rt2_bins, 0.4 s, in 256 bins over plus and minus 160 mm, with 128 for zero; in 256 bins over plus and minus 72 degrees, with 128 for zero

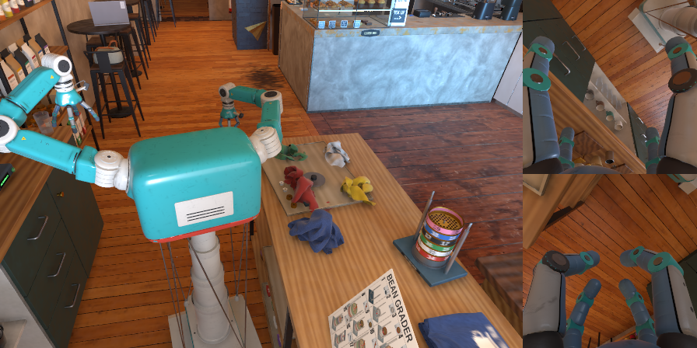R 582 -278 188, 0 0 -100, 24 97 0, 33, tips 0 -23 123, 23 0 123, 0 23 123, -23 0 123. L 334 374 462, 0 0 -100, 0 -100 0, 126, tips 0 73 123, 73 0 123, 0 -73 123, -73 0 123. Base. Camera -987 135 1073, 76 -29 -59, -35 -94 2

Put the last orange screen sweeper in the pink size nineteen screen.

0 134 78 103 128 128 106 190 128 128 128 128 128 128 128 128 128 128 128 128 128 128 128 128 128 128 0 128 128 128 128 128 128 128 128 128 128 128 128 128 128 128
